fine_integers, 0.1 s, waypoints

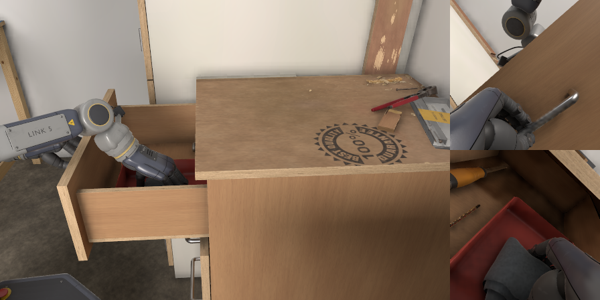R 439 47 21, 0 0 -100, 100 -8 0, 79, tips 15 -1 126, 21 95 127, 4 91 127, -13 92 124, -30 92 108. L 258 158 43, 72 -4 -70, -70 6 -72, 0, tips 15 -38 123, 21 -52 125, 5 -52 125, -12 -56 121, -29 -53 110. Base. Camera 489 -650 561, 12 84 -53, 99 -15 0
43935,4690,2109,23090,21292,-10,7850,1476,-52,12580,2109,9528,12711,401,9070,12696,-1306,9244,12432,-2985,9234,10824,25818,15817,4270,-16840,18237,-7511,0,1476,-3786,12328,2122,-5207,12505,482,-5173,12537,-1238,-5569,12103,-2862,-5289,11043,0,0,0

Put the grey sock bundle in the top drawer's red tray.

43870,4755,2452,23142,21279,-47,9600,1476,-1151,12380,2109,10728,12411,401,11070,12296,-1206,10244,12132,-2785,10134,10324,25742,15860,4422,-16989,18203,-7683,0,1973,-7385,10329,1922,-3309,11535,490,-4719,12251,-1193,-5194,11939,-2569,-4595,10835,19,4,-1
